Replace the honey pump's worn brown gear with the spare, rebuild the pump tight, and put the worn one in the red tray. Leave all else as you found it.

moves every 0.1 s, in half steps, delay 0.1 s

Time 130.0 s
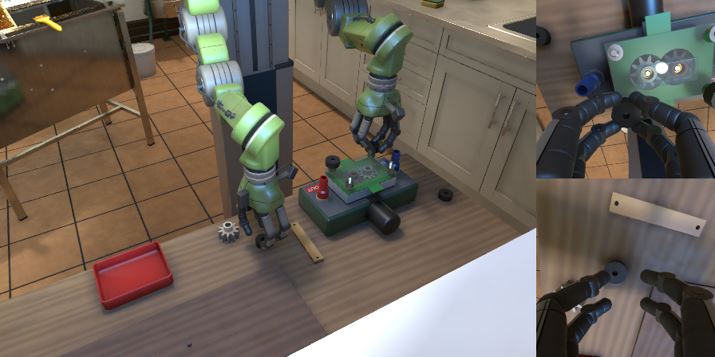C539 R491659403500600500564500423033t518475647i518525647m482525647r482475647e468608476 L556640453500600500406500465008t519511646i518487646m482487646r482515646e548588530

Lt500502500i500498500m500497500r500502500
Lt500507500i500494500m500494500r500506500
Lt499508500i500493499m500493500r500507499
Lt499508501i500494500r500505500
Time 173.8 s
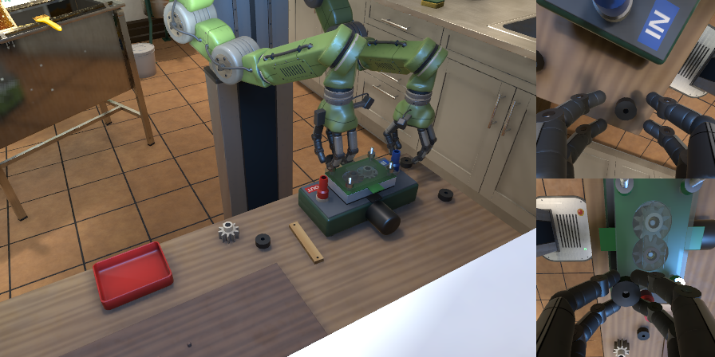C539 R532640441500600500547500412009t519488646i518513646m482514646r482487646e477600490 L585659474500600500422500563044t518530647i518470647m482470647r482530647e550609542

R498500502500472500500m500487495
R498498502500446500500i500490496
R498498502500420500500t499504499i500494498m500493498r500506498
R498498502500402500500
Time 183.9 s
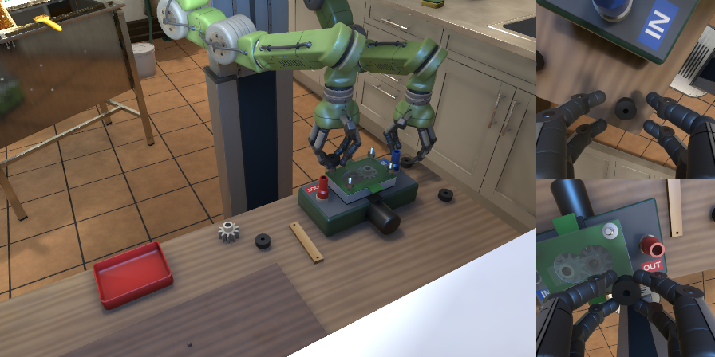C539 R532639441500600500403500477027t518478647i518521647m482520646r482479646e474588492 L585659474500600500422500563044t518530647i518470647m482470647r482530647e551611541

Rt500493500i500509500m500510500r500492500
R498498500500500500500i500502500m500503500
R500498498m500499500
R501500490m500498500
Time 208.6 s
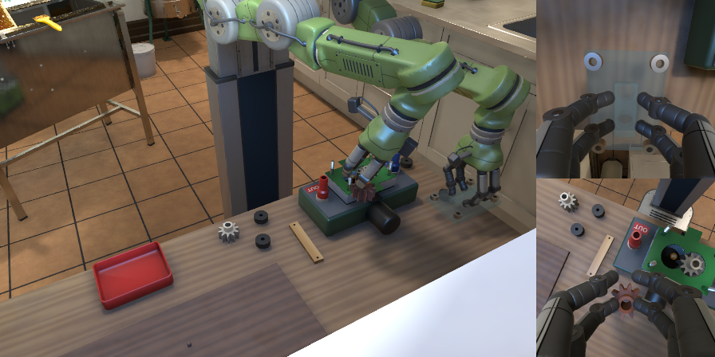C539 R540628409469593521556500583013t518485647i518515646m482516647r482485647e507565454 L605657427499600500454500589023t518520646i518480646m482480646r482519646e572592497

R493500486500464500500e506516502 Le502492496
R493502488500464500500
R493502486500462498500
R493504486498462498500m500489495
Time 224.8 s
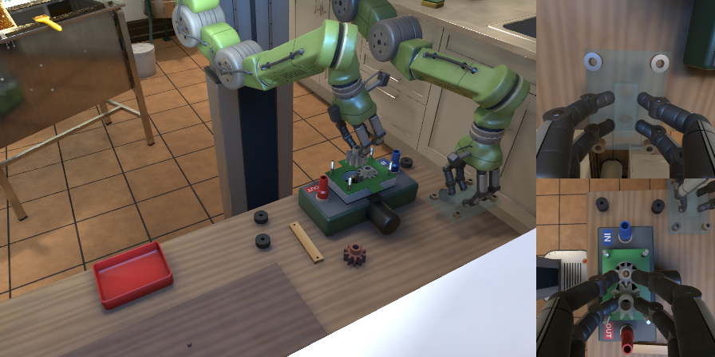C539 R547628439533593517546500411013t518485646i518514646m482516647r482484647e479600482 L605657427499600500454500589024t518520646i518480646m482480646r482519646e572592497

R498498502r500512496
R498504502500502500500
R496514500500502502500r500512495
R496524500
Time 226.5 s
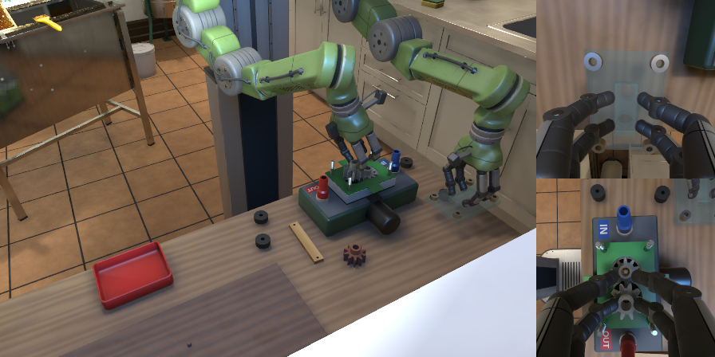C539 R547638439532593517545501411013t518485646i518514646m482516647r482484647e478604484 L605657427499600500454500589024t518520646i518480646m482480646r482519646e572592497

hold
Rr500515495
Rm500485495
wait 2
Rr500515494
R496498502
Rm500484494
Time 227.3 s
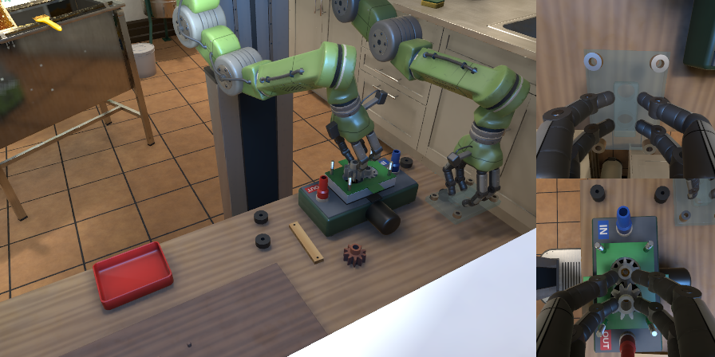C539 R547638439532593517545501411013t518485646i518514646m482516647r482484647e478604484 L605657427499600500454500589024t518520646i518480646m482480646r482519646e572592497

hold
hold
R498504502
R498508502m500484493r500516493
R498510502
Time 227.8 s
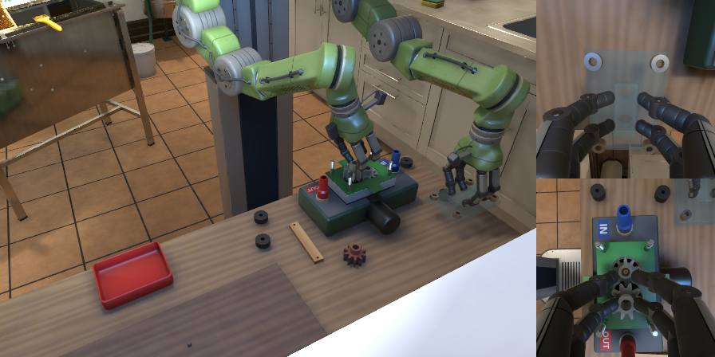C539 R547639439532593518545501411013t518485646i518514646m482516647r482484647e478605484 L605657427499600500454500589024t518520646i518480646m482480646r482519646e572592497

R498508500m500483493
R498504500
R498500502
Li500511496r500487495
hold
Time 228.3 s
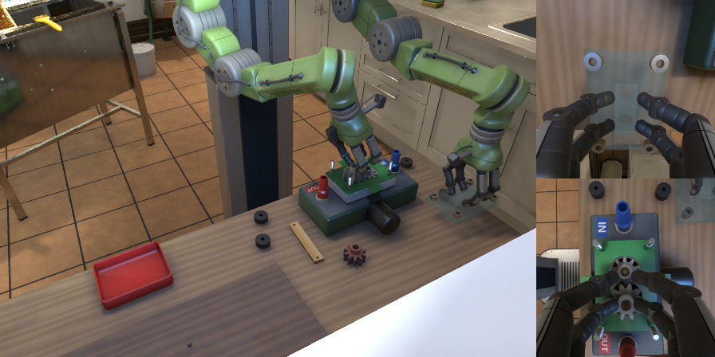C539 R547640439532593517545501411013t518485646i518514646m482516647r482484647e478605484 L605657427499600500454500589024t518520646i518480646m482480646r482519646e572592497

R498500502
R498504502
R498508502r500516493
R498514502m500482493r500517493
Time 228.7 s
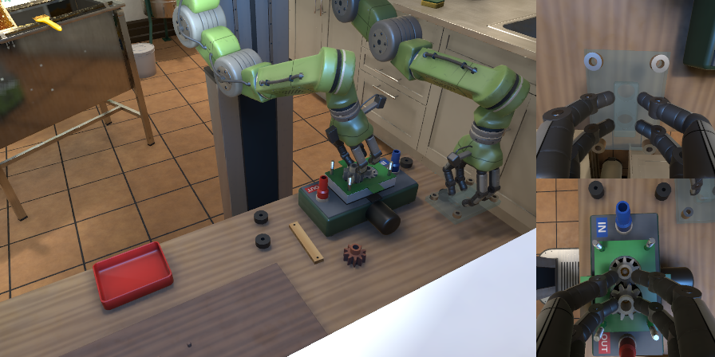C539 R547640439532593517545501411013t518485646i518514646m482516647r482484646e478605484 L605657427499600500454500589023t518520646i518480646m482480646r482519646e572592497

R498522504
R496528504
R496534504r500517494
R496534504
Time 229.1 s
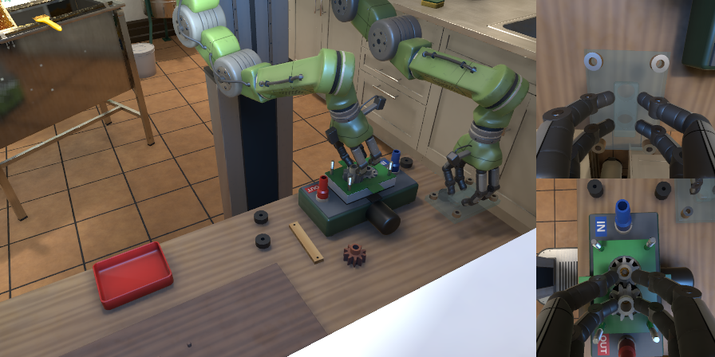C539 R547642439532593516545500411013t518485646i518514646m482516646r482484645e478606484 L605656427499600500454500589023t518520646i518480646m482480646r482519646e572592497

R496534504
R496530504r500518495
hold
R496524504
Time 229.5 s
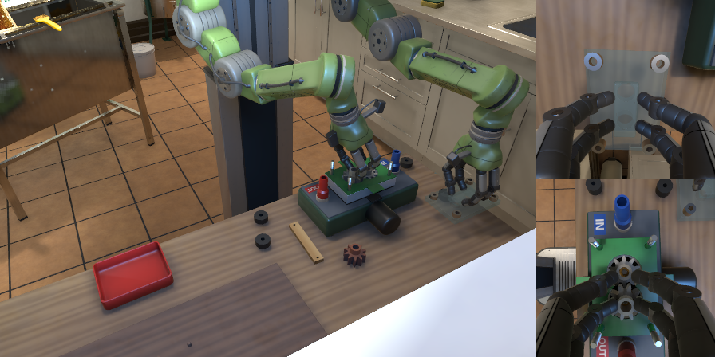C539 R547643439532593516545500411013t518485646i518514646m482516646r482484646e478606484 L605657427499600500454500589023t518520646i518480646m482480646r482519646e572592497

Rm500482494r500518496
hold
R496526504
R496530504r500518495
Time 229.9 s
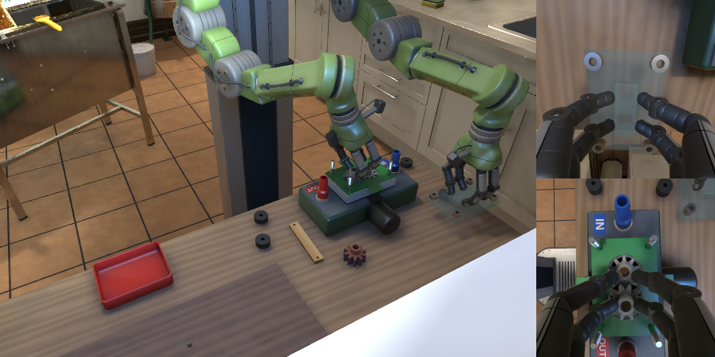C539 R547643439532593516545500411013t518485646i518514646m482516646r482484646e478606484 L605656427499600500454500589023t518520646i518480646m482480646r482519646e572592497

R498536504
R498538504m500481494
R496538504
R496534504
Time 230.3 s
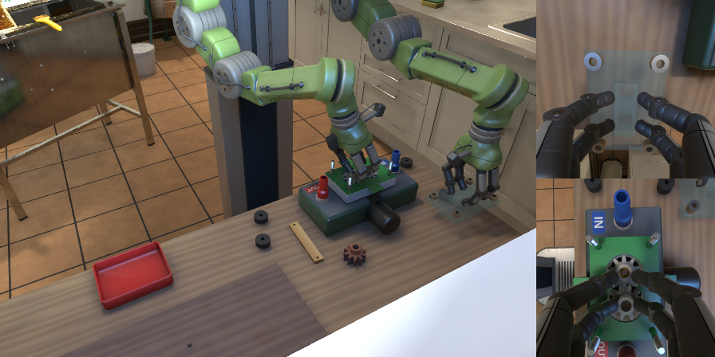C539 R547646439532593516545500411013t518485646i518514646m482516646r482484646e478607484 L605656427499600500454500589023t518520646i518480646m482480646r482519646e572592497

hold
hold
R496522504
R496514504r500519495
R496508504m500481494
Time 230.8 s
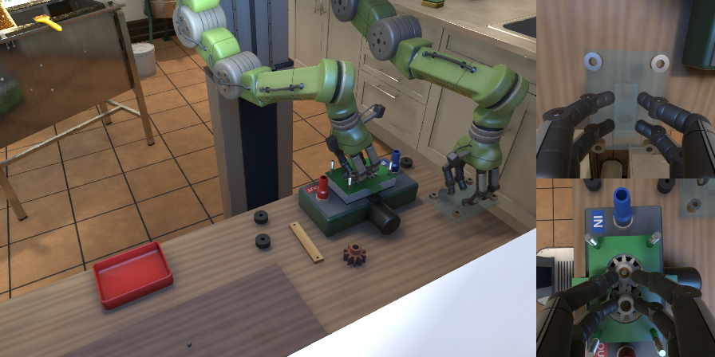C539 R547646439532593516545500411013t518485646i518514646m482516647r482485647e478607484 L605657427499600500454500589023t518520646i518480646m482480646r482519646e572592497

R496502504
R496500504
hold
hold
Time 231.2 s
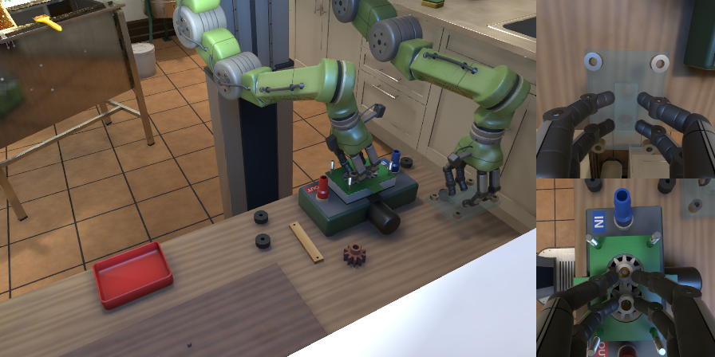C539 R547646439532593517545501411013t518485646i518514646m482516648r482485648e477607485 L605657427499600500454500589023t518520646i518480646m482480646r482519646e572592497

Rt500495500i500506500m500485493r500513494
Rt500490500i500511500m500491494r500506495
Rm500493494r500504494
Rm500494494r500503495
Rm500496496r500501497
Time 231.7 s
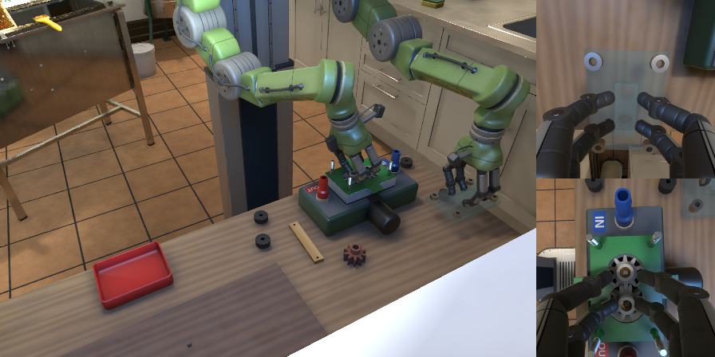C539 R547646439532593517545501411031t518476646i518524646m482517645r482484645e477608485 L605657427499600500454500589023t518520646i518480646m482480646r482519646e572592497

Rm500497497r500500498
Rm500499499r500499499
Rm500499500r500497500
Rm500501500r500496501
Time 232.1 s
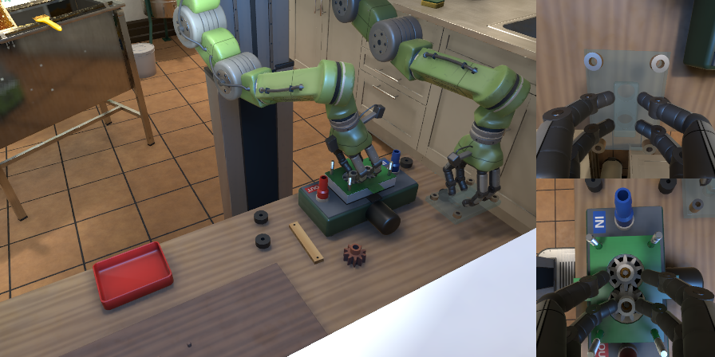C539 R547646439532593517545501411034t518475646i518525646m482518644r482483643e477608485 L605657427499600500454500589023t518520646i518480646m482480646r482519646e572592497

Rm500502501r500494503
Rm500503501r500494502
Rm500504502r500496502
Rm500505502r500496501
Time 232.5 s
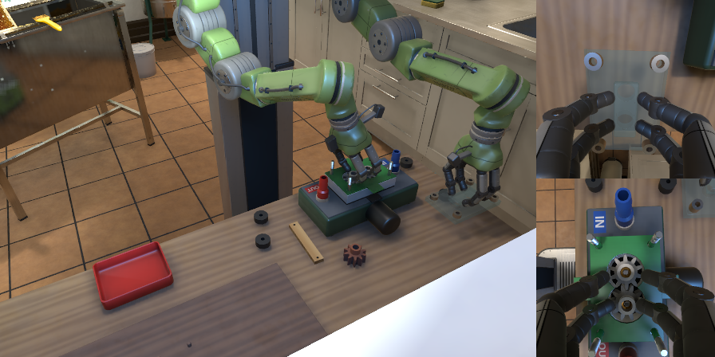C539 R547646439532593517545501411034t518475646i518525646m482521645r482478645e477607485 L605657427499600500454500589023t518520646i518480646m482480646r482519646e572592497

Rr500496501
Rm500504501r500495502
Rm500504501
Rm500505501r500495502
Rm500505502r500494502
Rm500506502
Rr500493502
R498498504m500507502 L498494502
R498486504r500492502 L498488502
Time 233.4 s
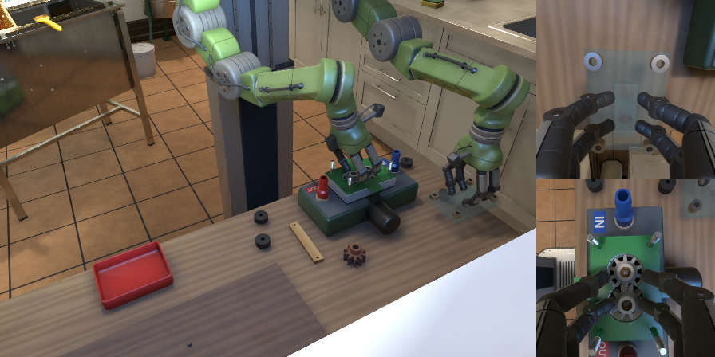C539 R547646439532593517545501411034t518475646i518525646m482523646r482477646e477607485 L605657427499600500454500589023t518520646i518480646m482480646r482519646e572592497

R496468502m500506501 L498478502
R490446499500498502500m500501500r500498500 L498464502
R469440494498490504500m500498499r500503499 L498450502
R435456489495480508500m500497499r500505498 L496436502
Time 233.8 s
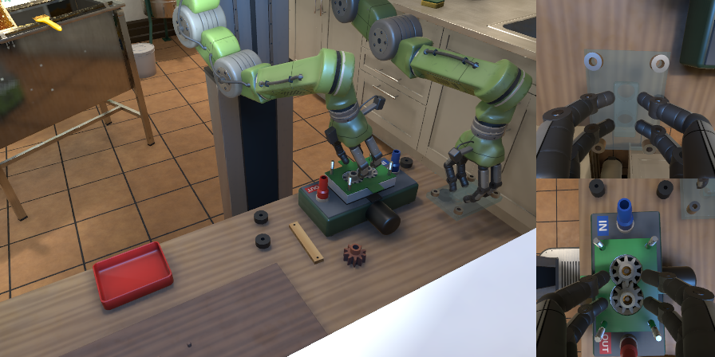C539 R545637439531593517546501411034t518475646i518525646m482529648r482471648e478603483 L605651427499600500454500589023t518520646i518480646m482480646r482519646e572590497

R406480483493472513500m500497499r500504499 L488428505
R396492480493466513500 L473428508
R392498480491466513500 L455440511
R392504480489466513500 L435460517
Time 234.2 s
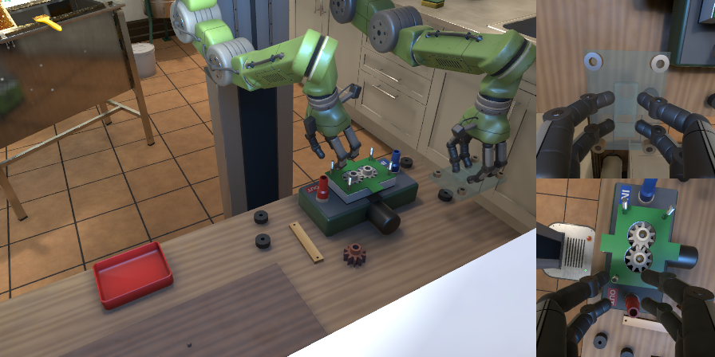C539 R526633435520596518564500423034t518475646i518525646m482526647r482475647e471595486 L601637428500600500454500589023t518520646i518480646m482480646r482519646e569585499

R398512481489464513500 L421478520
R407528485487464513500 L413490522
R417548486487466511500 L411496523
R429568487487466511500 L409498523
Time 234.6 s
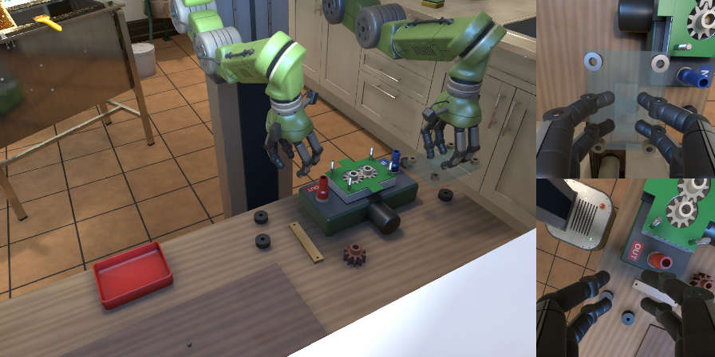C539 R505637430509599512581500442034t518475646i518525646m482525646r482475647e465594491 L584633432500600500454500589023t518520646i518480646m482480646r482519646e560587505

R441580490485466509500 L409500521
R449582492484468507500 L411500521
R457572493486474505500 L413498522
R470550498490482505500 L417498522e470506522
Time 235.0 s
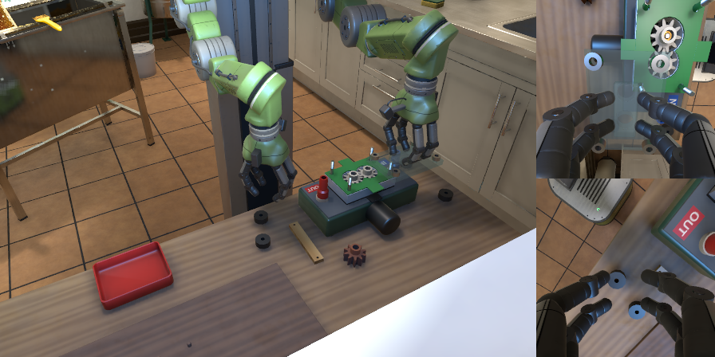C539 R492654427502600504593500463034t518475646i518525646m482525646r482475647e462603497 L565633436500600500454500589023t518520646i518480646m482480646r482519646e551588511

R482528501494490502500e495506512 L427498519e475508514
L441498514
L457498511
R502500502 L473500508
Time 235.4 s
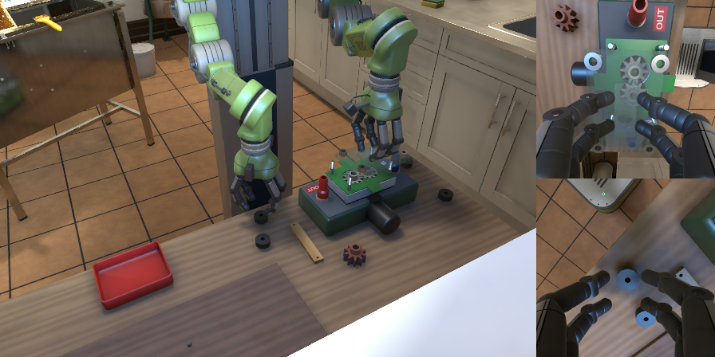C539 R489660427500600500595500469034t518475646i518525646m482525646r482475647e461604498 L551633439500600500454500589023t518520646i518480646m482480646r482519646e547589514

L484498505
hold
hold
hold
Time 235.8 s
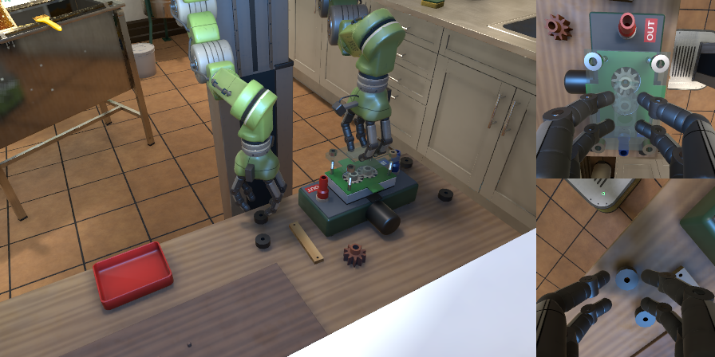C539 R489660427500600500595500469034t518475646i518525646m482525646r482475647e461604498 L548633440500600500454500589023t518520646i518480646m482480646r482519646e546589515

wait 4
L502500504
L502504504500498500500
L500506504
L500508502
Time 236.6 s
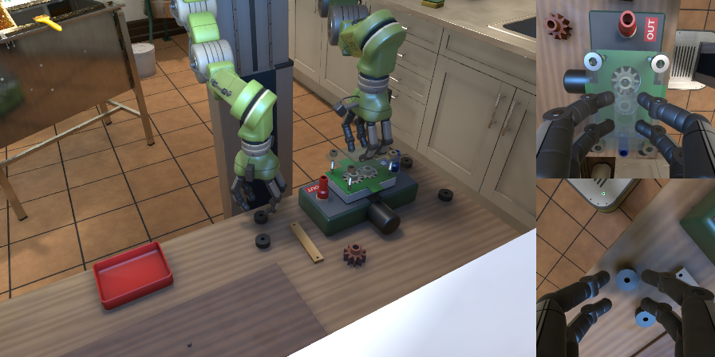C539 R489660427500600500595500469034t518475646i518525646m482525646r482475647e461604498 L548634440499600500454499589023t518520646i518480646m482480646r482519646e546590515

L500508502
L500506502
hold
hold
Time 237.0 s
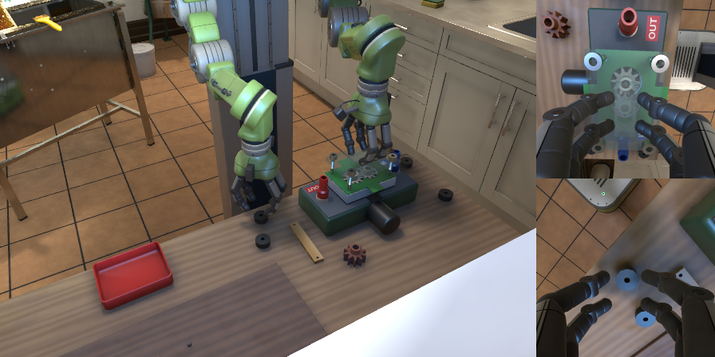C539 R489660427500600500595500469034t518475646i518525646m482525646r482475647e461604498 L548636440500600500454499589023t518520646i518480646m482480646r482519646e546591515

hold
L498500504
L498502504
L500506502
L500508502
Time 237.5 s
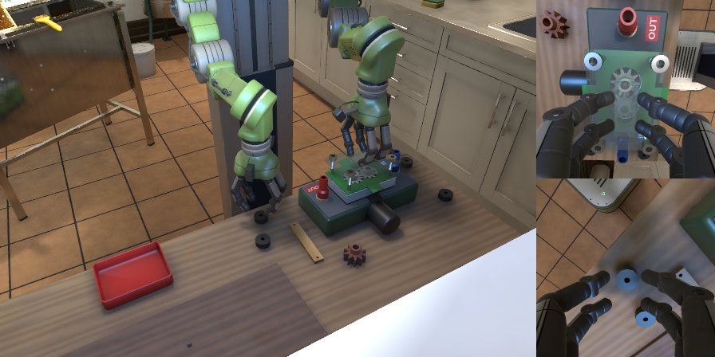C539 R489660427500600500595500469034t518475646i518525646m482525646r482475647e461604498 L548637440500600500454500589023t518520646i518480646m482480646r482519646e546591515

L500506504
L500504504
L500502502
hold
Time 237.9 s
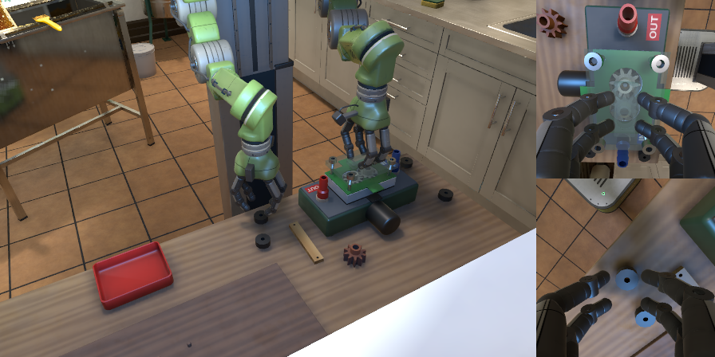C539 R489660427500600500595500469034t518475646i518525646m482525646r482475647e461604498 L548639440500600500454499589023t518520646i518480646m482480646r482519646e546592515

hold
hold
L498498502
L498500502
L500504502m500513495
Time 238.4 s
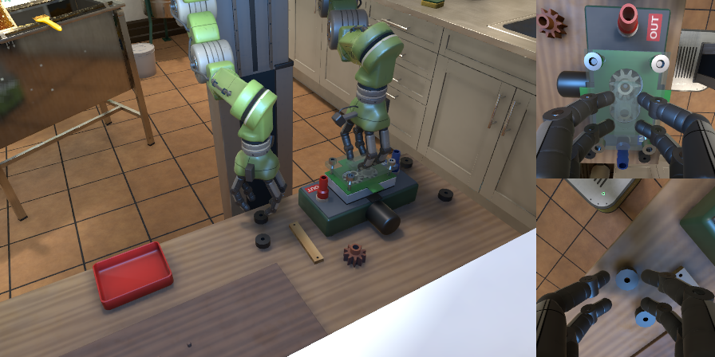C539 R489660427500600500595500469034t518475646i518525646m482525646r482475647e461604498 L548639440500600500454500589023t518520646i518480646m482480646r482519646e546592515

L500506502
L500504502
hold
hold
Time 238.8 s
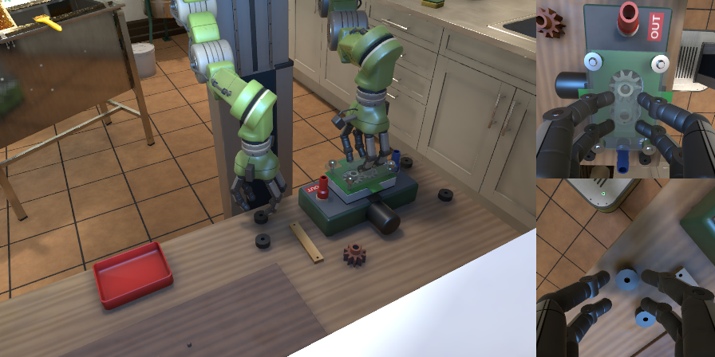C539 R489660427500600500595500469034t518475646i518525646m482525646r482475647e461604498 L548641440500600500454499589023t518520646i518480646m482480646r482519646e546593515

hold
L500498502500502500500
L502500502
L502504502
L500506502
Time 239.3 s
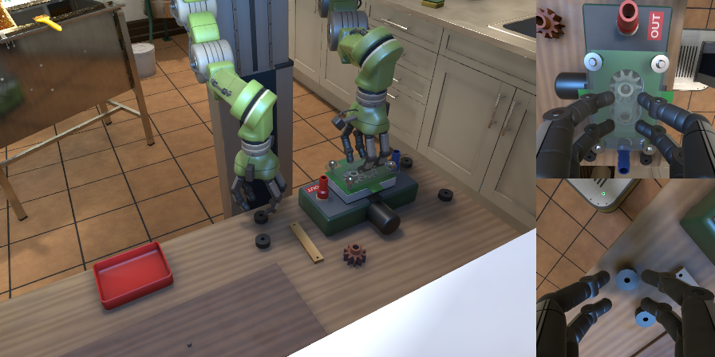C539 R489660427500600500595500469034t518475646i518525646m482525646r482475647e461604498 L548642440500600501454499589023t518520646i518480646m482480646r482519646e546593515

L498504504
hold
L500498502
hold
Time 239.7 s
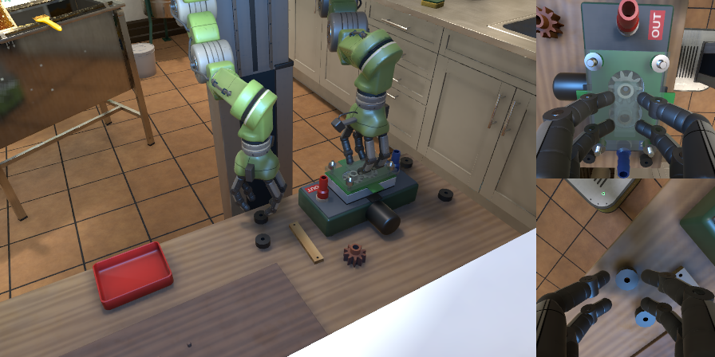C539 R489660427500600500595500469034t518475646i518525646m482525646r482475647e461604498 L548642440500600500454499589023t518520646i518480646m482480646r482519646e546594515

hold
R500500502500472500500 L500500504
R500500502500442500500 L500504504
R500498502500416500500 L500506502
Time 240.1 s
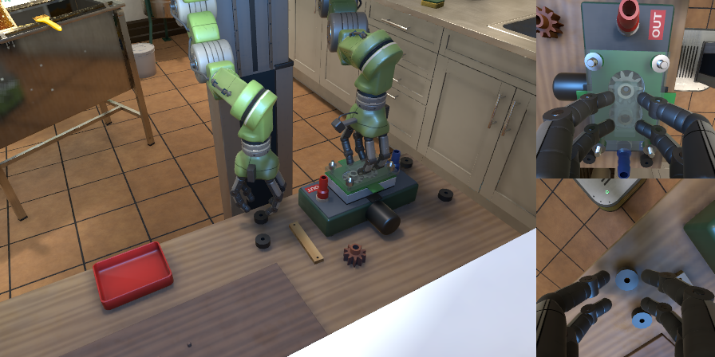C539 R489660427500600500599500489034t518475646i518525646m482525646r482475647e461603498 L548643440500600501454499589023t518520646i518480646m482480646r482519646e546594516

R500498502500400500500 L500504502
R500498502500392500500 L500502502
R500498504500390500500
R500498504500392500500
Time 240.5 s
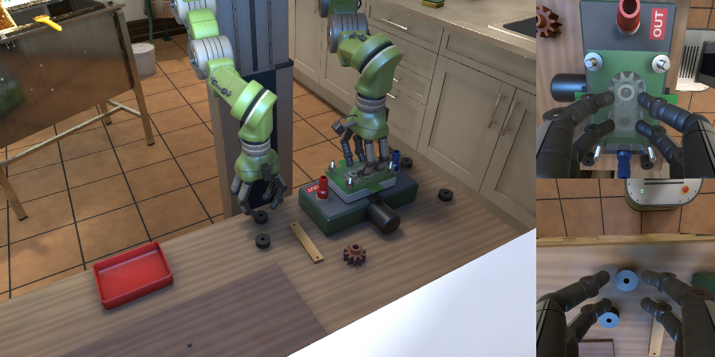C539 R489660427500600501578500563034t518475646i518525646m482525646r482475647e461600498 L548644440499600500454499589023t518520646i518480646m482480646r482519646e546594516

R500498502498392500500
R500500502500390500500
R500498502500390500500e502498498
R500498502500390500500
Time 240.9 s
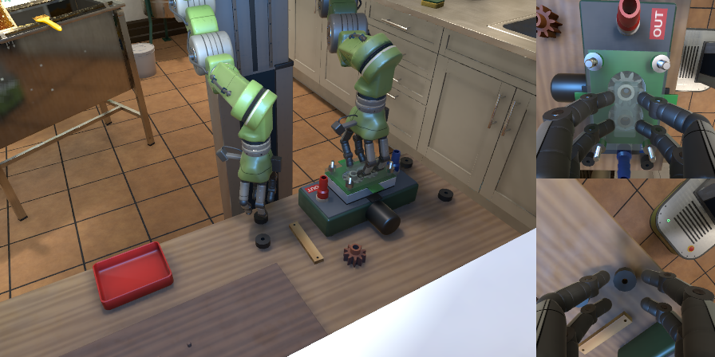C539 R489660427500600500508500600034t518475646i518525646m482525646r482475647e461598498 L548644440499600500454499589023t518520646i518480646m482480646r482519646e546595516

R500498502500392500500e500504500 Le500498498
R500498502500392500500
R500500502500390500500
R500498502500390500500
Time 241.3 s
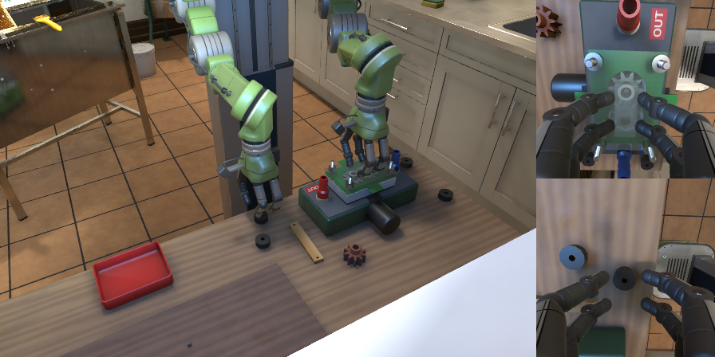C539 R489660427500600500432500574034t518475646i518525646m482525646r482475647e461598498 L548644440499600500454499589023t518520646i518480646m482480646r482519646e546594516

R500498504500392500500
R498498502498390500500
R500498502498390500500
R500498502500392500500
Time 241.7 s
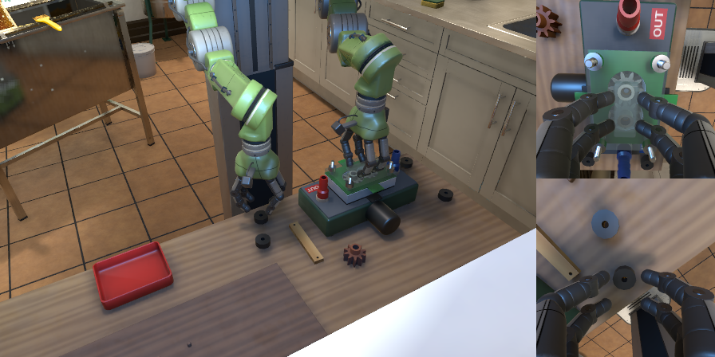C539 R489660427500600500400500501034t518475646i518525646m482525646r482475647e461595499 L548644440499600500454499589023t518520646i518480646m482480646r482519646e546594516

R500500502502394500500
R500498502500408500500
R500498502500430500500
R500498502500460500500
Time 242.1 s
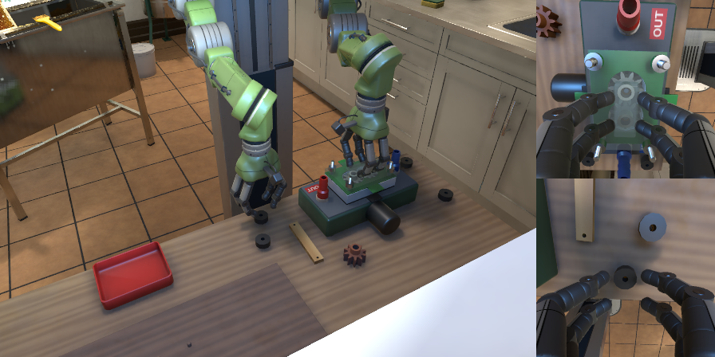C539 R489660427500600500421500438034t518475646i518525646m482525646r482475647e461592498 L548644440499600500454499589023t518520646i518480646m482480646r482519646e546594516

hold
hold
hold
R500510504 Lt500497499i500505499m500506498r500494498
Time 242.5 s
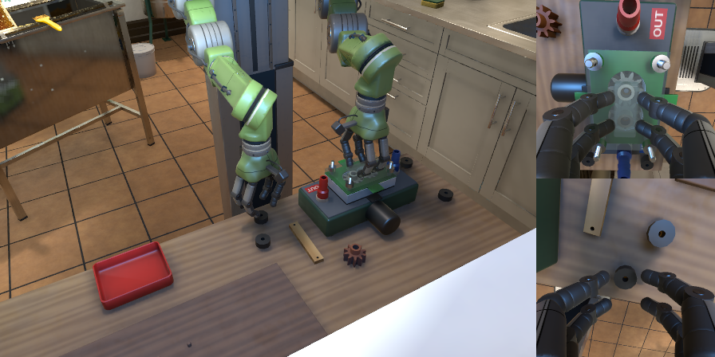C539 R489660427500600500425500433034t518475646i518525646m482525646r482475647e461592498 L548644440499600500454499589023t518520646i518480646m482480646r482519646e546594516

R500522504e500522500 Lt500499500i500501500m500501500r500499500e500498498
R502532502 Lt500501500i500499500m500499500r500501500
R502534502 Lt500502500i500498500m500498500r500501500
R500530502 L500500502t500502500i500498500m500498500r500502500
